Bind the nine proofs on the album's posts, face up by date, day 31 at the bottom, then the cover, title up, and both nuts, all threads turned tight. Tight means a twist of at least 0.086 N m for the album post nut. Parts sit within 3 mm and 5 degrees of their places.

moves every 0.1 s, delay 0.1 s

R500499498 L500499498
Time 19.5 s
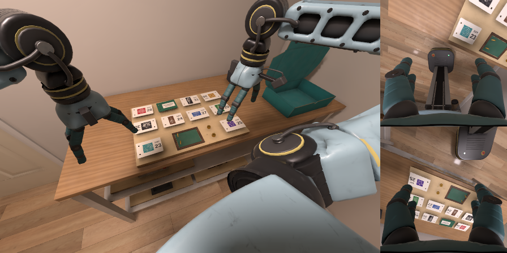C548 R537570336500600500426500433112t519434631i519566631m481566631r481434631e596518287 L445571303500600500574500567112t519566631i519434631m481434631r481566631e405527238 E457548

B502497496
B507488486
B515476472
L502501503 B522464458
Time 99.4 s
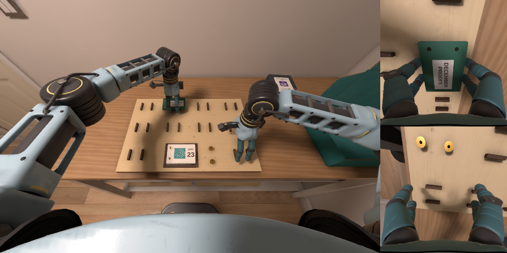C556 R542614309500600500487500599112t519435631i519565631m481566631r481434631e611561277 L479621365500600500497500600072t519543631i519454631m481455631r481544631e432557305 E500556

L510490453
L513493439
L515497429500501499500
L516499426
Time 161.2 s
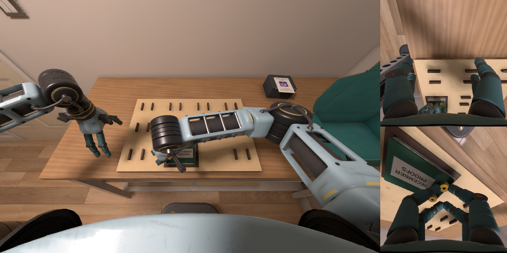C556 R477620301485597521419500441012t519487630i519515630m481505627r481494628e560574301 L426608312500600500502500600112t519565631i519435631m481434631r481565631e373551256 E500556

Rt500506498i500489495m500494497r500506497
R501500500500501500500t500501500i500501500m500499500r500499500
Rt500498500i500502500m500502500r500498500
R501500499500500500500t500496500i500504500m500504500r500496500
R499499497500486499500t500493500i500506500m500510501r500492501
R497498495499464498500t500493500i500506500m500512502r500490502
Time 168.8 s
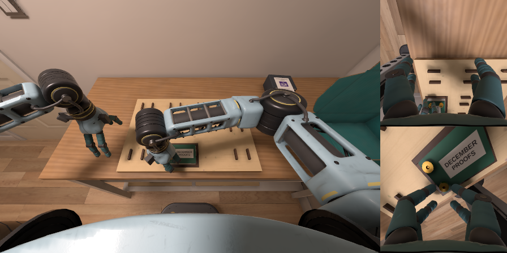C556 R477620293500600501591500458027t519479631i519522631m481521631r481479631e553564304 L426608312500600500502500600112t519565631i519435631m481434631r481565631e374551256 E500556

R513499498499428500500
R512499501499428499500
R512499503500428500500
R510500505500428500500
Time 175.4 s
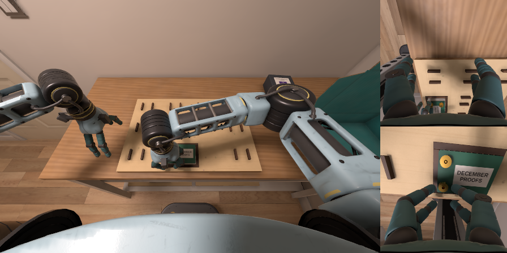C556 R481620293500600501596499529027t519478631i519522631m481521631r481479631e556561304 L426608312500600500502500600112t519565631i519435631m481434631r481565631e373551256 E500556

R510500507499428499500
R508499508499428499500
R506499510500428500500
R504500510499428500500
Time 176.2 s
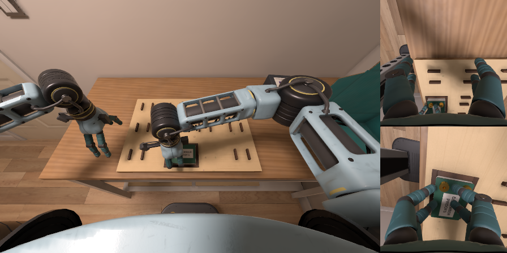C556 R484621299500600501467499594027t518478631i519522631m481521631r481479631e559557305 L426608312500600500502500600112t519565631i519435631m481434631r481565631e373551256 E500556

R501500499500496500500
R501500499500499500500
hold
hold
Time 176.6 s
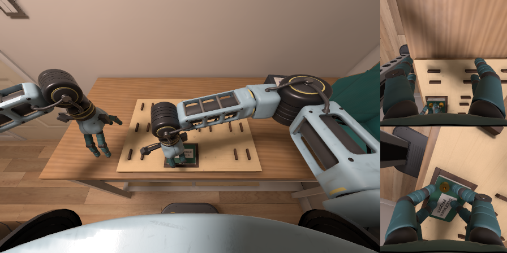C556 R484621299500600500459500591027t519478631i519522631m481521631r481479631e559557305 L426608312500600500502500600112t519565631i519435631m481434631r481565631e373551256 E500556

R501499499t500504500i500496500m500495500r500505500
R500499499500499500500
Rt500504500i500496500r500505500
R501499499500500500500t500504500i500496500m500495500r500505500
R501500499500502500500t500504500i500496500m500495500r500504500
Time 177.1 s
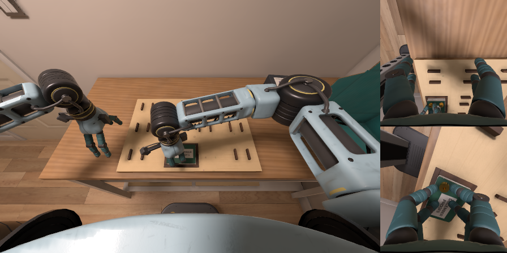C556 R484621299501600500459500591018t518483631i519518631m481516631r481484631e559557305 L426608312500600500502500600112t519565631i519435631m481434631r481565631e373551256 E500556

R502500498500506500500t500504500i500496500
R502500495500524500500t500503499i500494498m500495498r500506498
R503500491501545501500t500509496i500484493m500486493r500515493
R501500489501562501500t500515492i500474487m500477487r500523487
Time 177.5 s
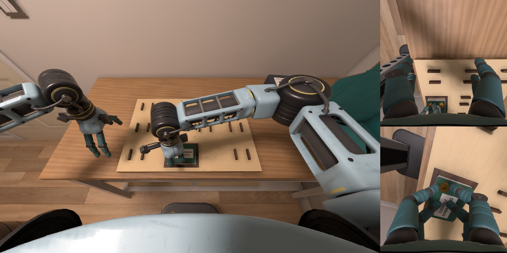C556 R484621298501600500481500598013t518486630i519516631m481510629r481491629e560557305 L426608312500600500502500600112t519565631i519435631m481434631r481565631e374551256 E500556

R499500488501569501500i500476488m500481490r500519490
R497499488500571500500t500515493i500474487m500483491r500517491
R495499489500572500500t500516493i500473486m500482490r500518490
R493499491500572500500
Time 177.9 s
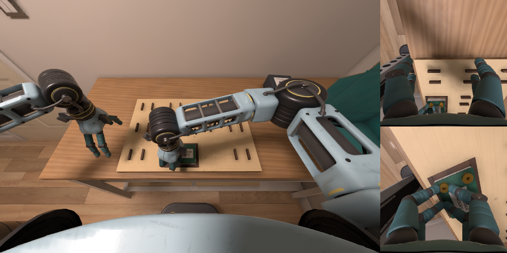C556 R483621295501600500558499582011t518487629i519515630m481505627r481495627e558560304 L426608312500600500502500600112t519565631i519435631m481434631r481565631e373551256 E500556

R491500493501572501500
R490500495501572501500
R489500497501572501500
R489500499500572501500
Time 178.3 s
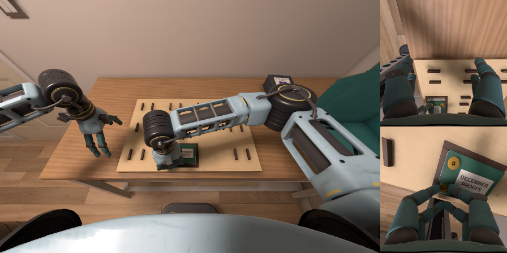C556 R480621293500600500599500512011t518487630i519515630m481505627r481495627e555563304 L426608312500600500502500600112t519565631i519435631m481434631r481565631e373551256 E500556

R489499501501572500500e489513497
R491499504501572500500
R492499506501572500500
R494500508501572501500
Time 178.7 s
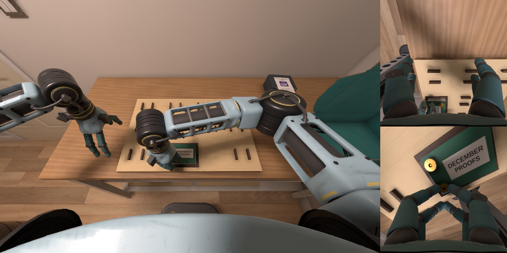C556 R476621294501600500575500434011t518487630i519515630m481505627r481495627e552567303 L426608312500600500502500600112t519565631i519435631m481434631r481565631e374550256 E500556

R495500509501572501500
R498500510501572501500
R500499511501572501500
R503499510501572501500
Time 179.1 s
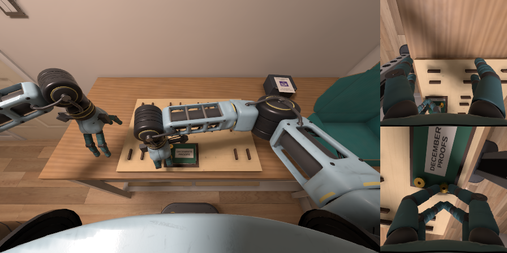C556 R475621298500600501501501400011t518487630i519514630m481505627r481495627e551570302 L426608312500600500502500600112t519565631i519435631m481434631r481565631e374550256 E500556

R505499509500569500500t500515494i500474487m500483491r500517491
R505499506500549500500
R503500503500527500500
Ri500475488m500484491r500516491
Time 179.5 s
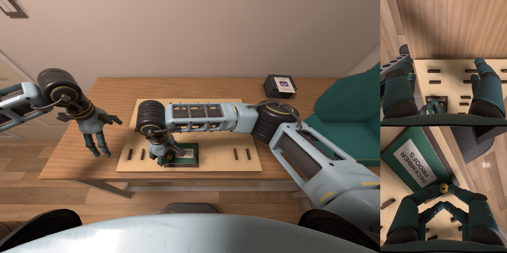C556 R476621300500600500442500418011t518487630i519514630m481506628r481495628e552572301 L426608312500600500502500600112t519565631i519435631m481434631r481565631e374550256 E500556

Rt500514494i500476488m500485491
R501499499i500477489m500485492r500515492
Ri500478489m500486492r500514492
Rt500507498i500488496m500493497r500507497
Rt500501500i500499500m500500499r500501500
Rt500498500i500502500m500502500r500498500
Rt500496500i500504500m500504500r500496500
R500499497500487500500t500493500i500506500m500509501r500490501
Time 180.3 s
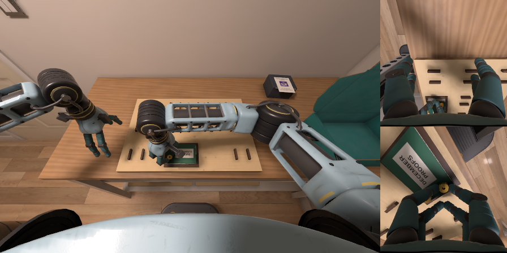C556 R476621301500600500441500419015t518485631i519516631m481508628r481493629e552572301 L426608312500600500502500600112t519565631i519435631m481434631r481565631e373550256 E500556

R499497493500465500500t500493500i500506500m500511502r500489502
R498496490500444500500t500497500i500503500m500510502r500489502
R499497488500433500500m500507502
R501499488500429500500r500495501
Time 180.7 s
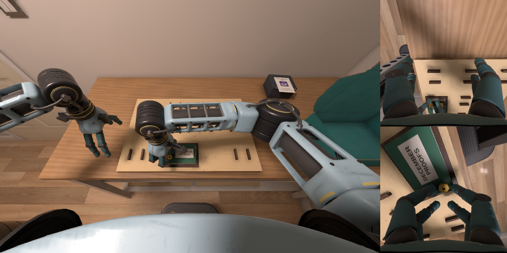C556 R475620299500600501478501402027t518478631i519522631m481518630r481482630e551570302 L426608312500600500502500600112t519565631i519435631m481434631r481565631e374550256 E500556

R503499488500428500500t500500501
R505500488499428499500
R507499490499428499500m500501500e504493502
R510500491499428499500
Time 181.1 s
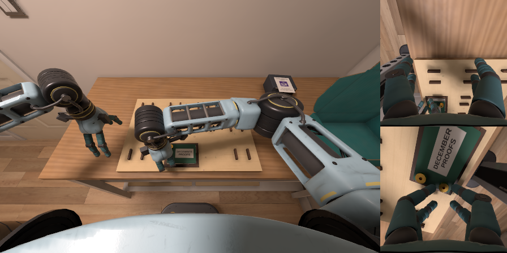C556 R476620295500600501557500418027t518479631i519522631m481521631r481479631e552566303 L426608312500600500502500600112t519565631i519435631m481434631r481565631e373550256 E500556

R511499493500428500500
R512499495500428500500
R513499497499428500500
R513500500499428500500
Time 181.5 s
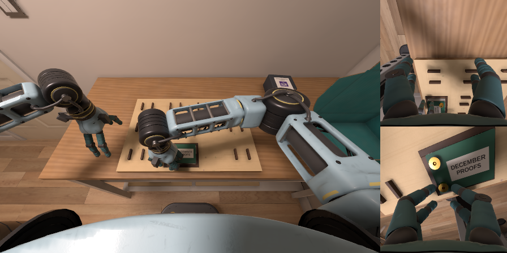C556 R479620293500600501599500488027t518479631i519522631m481521631r481479631e555563304 L426608312500600500502500600112t519565631i519435631m481434631r481565631e373551256 E500556

R512500502499428500500
R511500505500428500500
R510499507500428500500
R508499508500428499500
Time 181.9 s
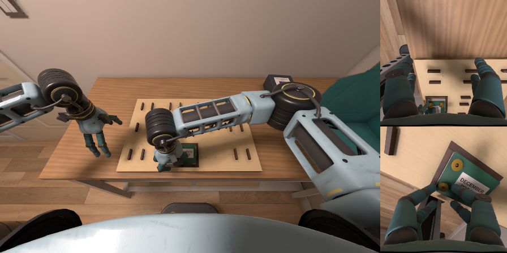C556 R483621294500600500575500566027t518479631i519522631m481521631r481479631e559560304 L426608312500600500502500600112t519565631i519435631m481434631r481565631e373551256 E500556

R506499509500428499500
R503500510500428499500
R501501511499428500500
R499502509499441500500
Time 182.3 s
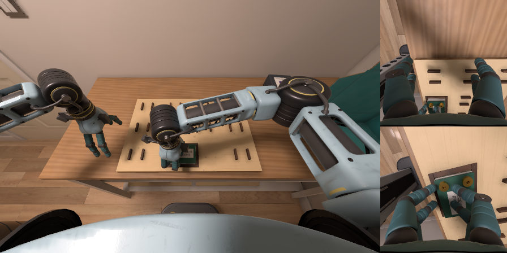C556 R484620297501600501501499600027t518479631i519522631m481521631r481479631e560557305 L426608312500600500502500600112t519565631i519435631m481434631r481565631e373551256 E500556

R500501505500463500500
hold
hold
R501500499
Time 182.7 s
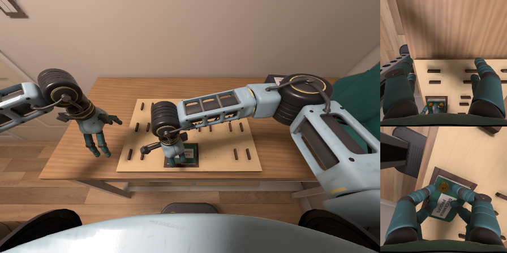C556 R484621299500600501460499592027t518479631i519522631m481521631r481479631e560556305 L426608312500600500502500600112t519565631i519435631m481434631r481565631e373551256 E500556

R501500499500500500500
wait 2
Rt500506500i500495500m500495500r500505500
R501499499500499500500
Rt500506499i500495500
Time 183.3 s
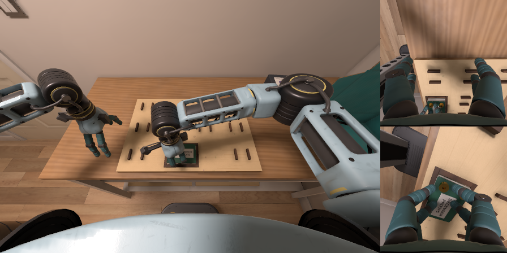C556 R484621299500600501459500591022t518481632i519520631m481519631r481481631e560556305 L426608312500600500502500600112t519565631i519435631m481434631r481565631e373551256 E500556

R501499499500500500500t500505499i500495500m500495500r500505500
R501500499500502500500t500503500i500495500m500495500r500504500
R501500498500506500500t500506498i500490497m500491497r500509497
R501500495500524500500t500513494i500480491m500482491r500518491
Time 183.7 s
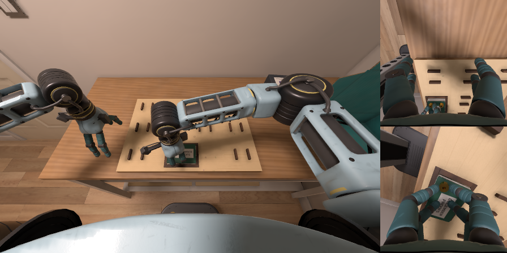C556 R484621299501600501460500592014t518485631i519516632m481514631r481486631e560556305 L426608312500600500502500600112t519565631i519435631m481434631r481565631e373550256 E500556

R502500491500545501500t500517492i500475487m500479488r500522488
R501500489501562501500t500514493i500478489m500486492r500514492
R499500488501569501500t500514494m500488494r500512494
R497500488501571500500m500489495
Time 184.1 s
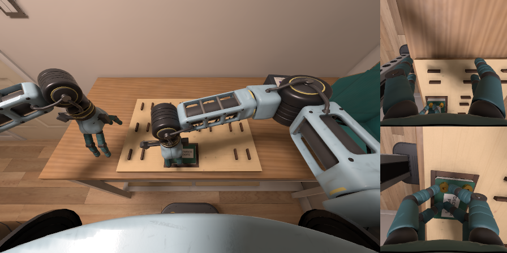C556 R484621297500600501510499600011t518487630i519515631m481505627r481494627e559558305 L426608312500600500502500600112t519565631i519435631m481434631r481565631e373550256 E500556

R495500489500572500500i500477489m500488494
R493500490500572501500e492513498
R491500492500572501500
R490500494501572501500
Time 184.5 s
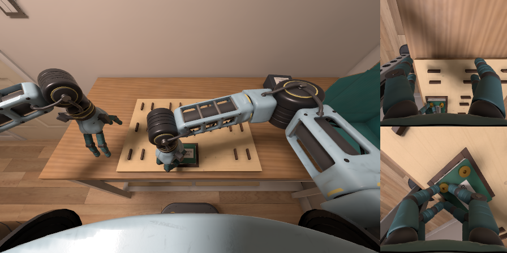C556 R482621294500600500580499560011t518487630i519515631m481506627r481494627e557562304 L426608312500600500502500600112t519565631i519435631m481434631r481565631e373550256 E500556

R489499497501572500500
R489500499501572500500i500478490m500489495r500511495
R489500501500572501500
R491500504501572501500
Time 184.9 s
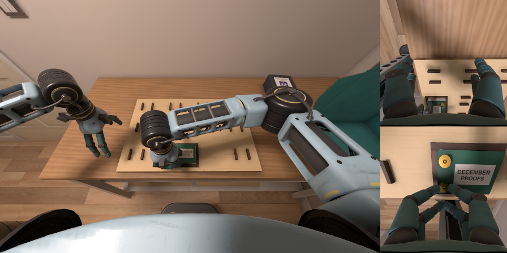C556 R478621293501600501598499481011t518487630i519515631m481506627r481494627e553565303 L426608312500600500502500600112t519565631i519435631m481434631r481565631e374551256 E500556

R492499506501572501500t501513495i500479490
R494500507501572500500
R495499509501573501500i500480491m500490495r500510495
R498500510501572501500t500512495i500481491m500491495r500509495e498514496
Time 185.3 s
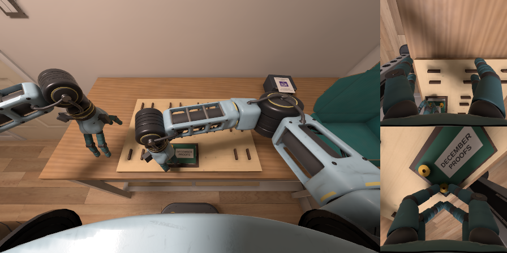C556 R475621295501600501551500414012t519487630i519515631m481506628r481494628e551568302 L426608312500600500502500600112t519565631i519435631m481434631r481565631e374551256 E500556

R500500511501572501500i500482492m500492496r500509496
R503500510500572501500t500512496r500508496
R504499509500568500500
R504500506500549500500
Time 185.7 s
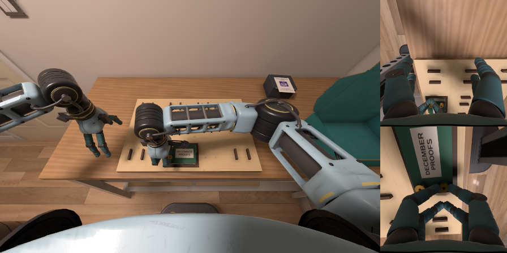C556 R475621299500600500470500405012t519487631i519515631m481506628r481494628e551573301 L426608312500600500502500600112t519565631i519435631m481434631r481565631e374550256 E500556

Rt500511496i500483493m500493497r500507497
R502500500501509500500t500510496i500485494m500494498r500506498
Ri500486494m500495498r500505498
Rt500509497i500487495m500496498r500504498
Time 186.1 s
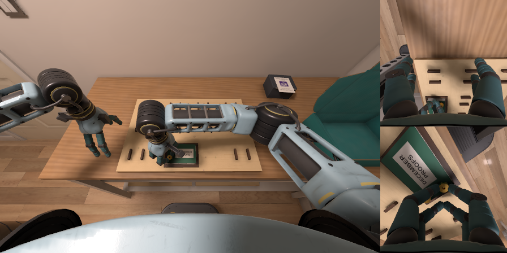C556 R476621301501600500441501419012t519487631i519515631m481506628r481494628e551573301 L426608312500600500502500600112t519565631i519435631m481434631r481565631e373550256 E500556

Rt500508497i500488495m500497498r500503498
Rt500504499i500494498m500498499r500502499
R501500498500501501500t500501500i500499500m500499500r500501500
Rt500498500i500502500m500502500r500498500
Rt500496500i500504500m500504500r500496500
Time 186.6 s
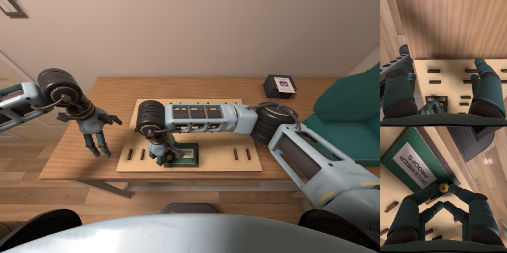C556 R476621300500600501441501420015t519485632i519516631m481507628r481493628e552574301 L426608312500600500502500600112t519565631i519435631m481434631r481565631e374550256 E500556

R500499497500487500500t500493500i500508500m500510501r500490501
R499497494500465500500t500493499i500506500m500511502r500489502
R498496491500445499500t500496500i500503500m500510502r500490502
R499497489500435499500
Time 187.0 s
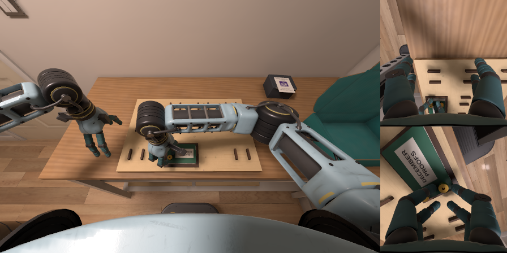C556 R475621299500600501468501405028t519478631i519522631m481517630r481483630e551572301 L426608312500600500502500600112t519565631i519435631m481434631r481565631e373550256 E500556

R501498488500431499500i500499500m500504501r500496501
R503499488499430500500
R505499489499430500500
R507500490499431500500
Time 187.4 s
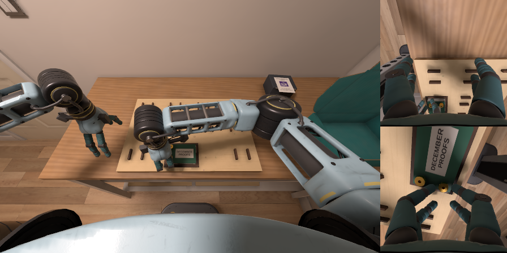C556 R476620295500600501546500411027t519478631i519522631m481521631r481479631e551568303 L426608312500600500502500600112t519565631i519435631m481434631r481565631e374550256 E500556

R509500491500431500500
R510500492500430500500
R511499495500430500500
R512499497499430499500
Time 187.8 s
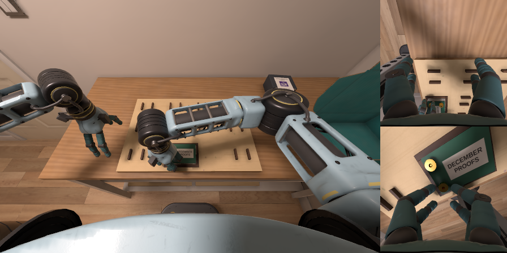C556 R478621293500600501596500472027t519478631i519521631m481521631r481479631e554564304 L426608312500600500502500600112t519565631i519435631m481434631r481565631e374550256 E500556

R512499499499430499500
R512500501499430499500
R511500503500430500500
R510500505500430500500
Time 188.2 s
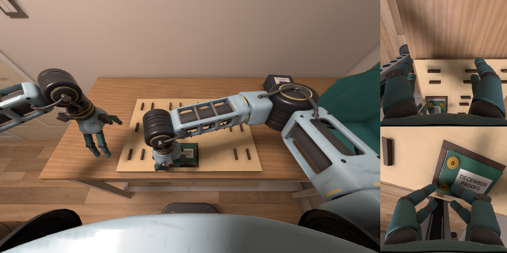C556 R482621293501600500586499551027t519478631i519521631m481521631r481479631e557561304 L426608312500600500502500600112t519565631i519435631m481434631r481565631e374550256 E500556

R509500507500430500500
R507501509499430499500
R505502508499442499500
R503501505500464500500
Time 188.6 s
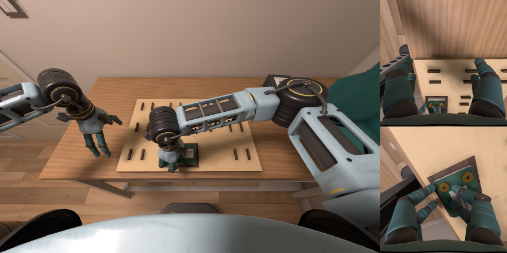C556 R484621296501600500524499597027t519478631i519521631m481521631r481479631e559558305 L426608312500600500502500600112t519565631i519435631m481434631r481565631e373550256 E500556

hold
hold
hold
R500499499500500500500
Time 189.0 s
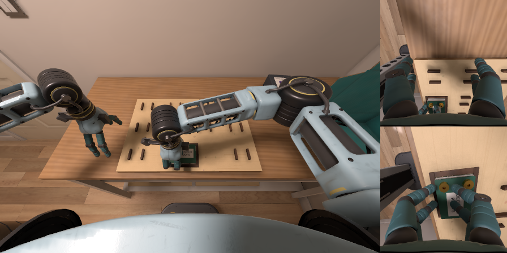C556 R484621297500600501511499599027t519478631i519521631m481521631r481479631e560558305 L426608312500600500502500600112t519565631i519435631m481434631r481565631e373550256 E500556

hold
hold
R501500499500499500500t500506500i500495500m500496500r500504500
hold
Rt500506500i500495500m500496500r500504500
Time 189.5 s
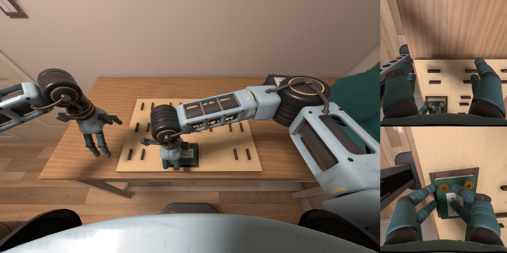C556 R484621297500600501510499599023t519481631i519520631m481519631r481481631e560558305 L426608312500600500502500600112t519565631i519435631m481434631r481565631e373550256 E500556

R501499499500501500500t500505500i500495500m500496500r500504500
R501499499500502500500i500498500m500496501r500504501
R501500498500506500500t500501499m500498500r500502500
R500500495500523500500t500507497i500488496m500491497r500509497
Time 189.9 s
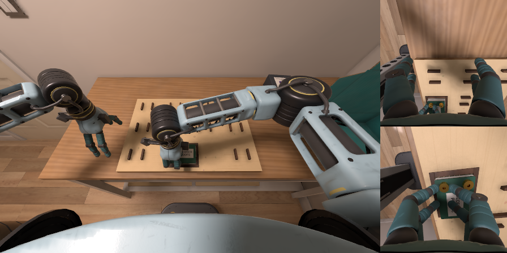C556 R484621297501600500511499599015t519485632i519517632m481515631r481485631e560558305 L426608312500600500502500600112t519565631i519435631m481434631r481565631e373550256 E500556

R499500492500543500500t500514493i500479490m500483491r500517491e498509499
R496500491501558501500t500515493i500476488m500481490r500519490
R494499491501565501500t500515494i500477489m500486493r500514493
R492499491501567501500m500489495r500511495
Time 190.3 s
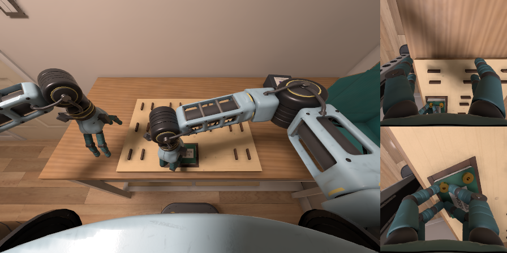C556 R483621295500600500556499583011t519487630i519515631m481506627r481494627e558561304 L426608312500600500502500600112t519565631i519435631m481434631r481565631e373550256 E500556

R491499493500568500500i500477489
R490499495500569500500
R489500497500569500500t500514494i500478490m500490495r500510495
R490500500501569501500t500513495i500479491m500491496r500509496
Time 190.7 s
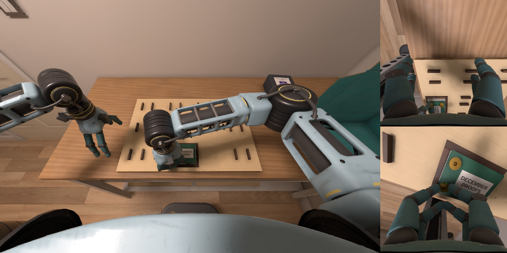C556 R480621293501600500598499518011t519487630i519515631m481506627r481494627e555563304 L426608312500600500502500600112t519565631i519435631m481434631r481565631e373550256 E500556

R490500502501568501500t500512495i500480491m500492496r500508496
R491499504501568501500i500481491
R492499505501568500500i500482492m500493497r500507497
R494499507501568500500t500511496e493512496
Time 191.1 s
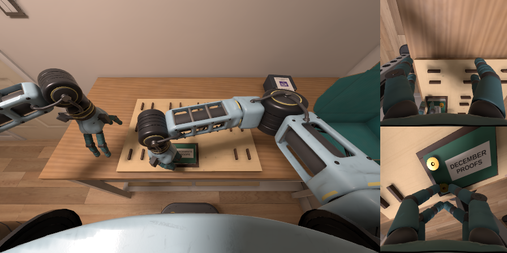C556 R476621294500600500582500443012t519487631i519515631m481506627r481494627e552566303 L426608312500600500502500600112t519565631i519435631m481434631r481565631e374550256 E500556

R495499508501569500500m500494497r500506497
R497499509501569501500
R499499510501568501500t500511496i500483493
R502499510501568501500m500495497r500505497
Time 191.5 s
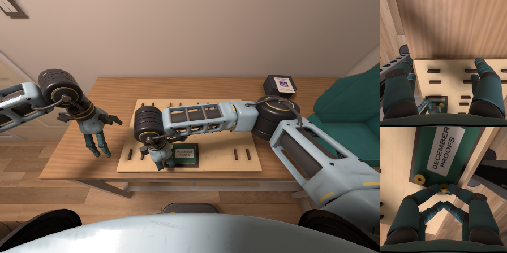C556 R475622297500600500516500401012t519487631i519515631m481506628r481494628e551571302 L426608312500600500502500600112t519565631i519435631m481434631r481565631e374551256 E500556

R504499509500564500500t500510496i500484493
R504499506500546500500m500495498r500505498
R503499502500525500500
hold
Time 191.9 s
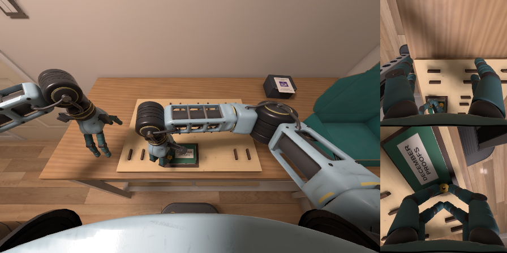C556 R475621300500600500452500412012t518487631i519515631m481506627r481494627e551573301 L426608312500600500502500600112t519565631i519435631m481434631r481565631e374551256 E500556

hold
hold
hold
R501500499500501500500t500505498i500492497m500497499r500503499
Rt500499500i500501500m500500499r500500499
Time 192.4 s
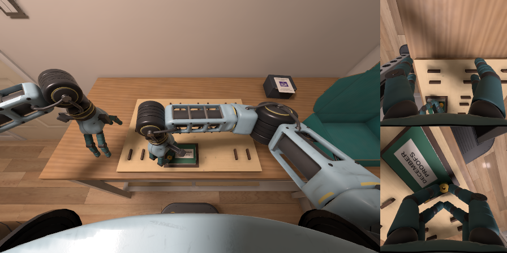C556 R475621300500600500448500414012t518487631i519515631m481506628r481494628e552573301 L426608312500600500502500600112t519565631i519435631m481434631r481565631e374551256 E500556

R501499499t500498500i500502500m500502500r500498500
R501499498500495500500t500496500i500504500m500504500r500496500
R500497495500476500500t500493500i500507500m500509502r500491502
R499497492500454500500i500506500m500511502r500490502
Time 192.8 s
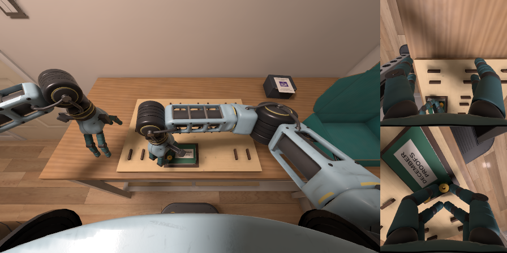C556 R475621300500600500450500413019t518483631i519518631m481509628r481491628e551573301 L426608312500600500502500600112t519565631i519435631m481434631r481565631e374551256 E500556

R499497489500437500500t500496500i500502500m500510502r500490502
R500498488500430500500m500507502r500493502
R502499488500428500500i500499500
R505499488500428500500m500503501r500497501
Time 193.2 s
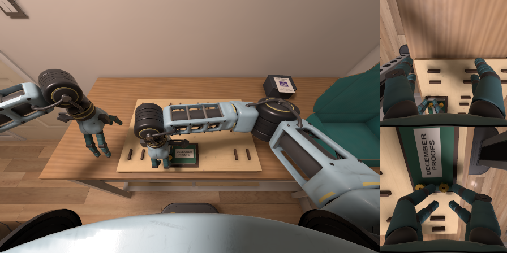C556 R475621297500600501517501402027t518478631i519522631m481519630r481481630e551569302 L426608312500600500502500600112t519565631i519435631m481434631r481565631e374551256 E500556

R507500489499428499500
R509500491499428499500
R511501493499428499500e508495502
R511501495500432500500e510495502
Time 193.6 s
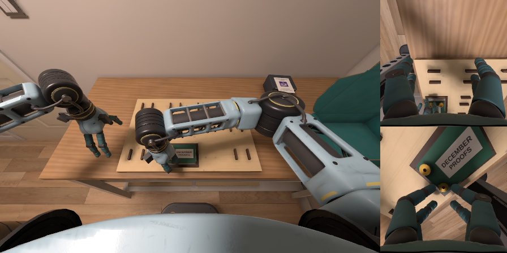C556 R477621293501600500585500447027t518478631i519522631m481521631r481479631e553565303 L426608312500600500502500600112t519565631i519435631m481434631r481565631e374551256 E500556

R509502496500452500500
R505501498500474500500
hold
hold
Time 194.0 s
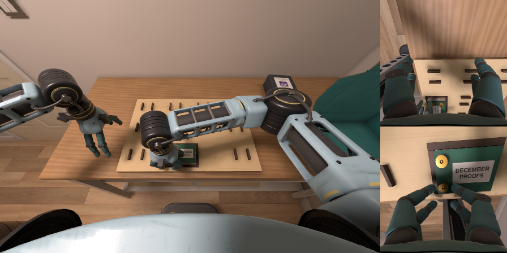C556 R479621293500600501600500497027t518478631i519522631m481521631r481479631e554564304 L426608312500600500502500600112t519565631i519435631m481434631r481565631e373551256 E500556

hold
R501499499
Rt500505500i500495500m500495500r500505500
R501499500499499501500
Rt500505500i500495500
